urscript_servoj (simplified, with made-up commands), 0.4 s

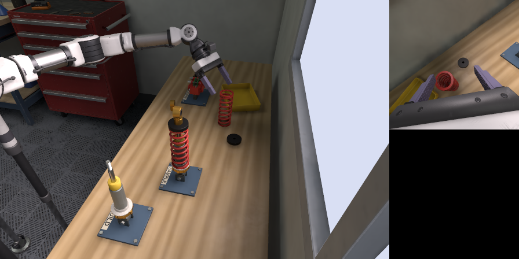R joints -52 86 81 56 65 65 51, 954 165 193, 48 -52 -71, -74 -67 -1, 92. Torso joints 638. Base. Camera 765 -669 678, 8 77 -63, 99 -11 0
servoj([-0.9111, 1.5075, 1.4080, 0.9699, 1.1327, 1.1287, 0.8986])
rq_move(43)
set_torso([0.638])
set_base([0.000, 0.000, 0.0000])

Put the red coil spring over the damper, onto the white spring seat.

servoj([-0.8108, 1.4998, 1.3843, 0.7224, 1.1131, 1.1752, 1.0255])
set_base([0.000, 0.000, 0.0003])
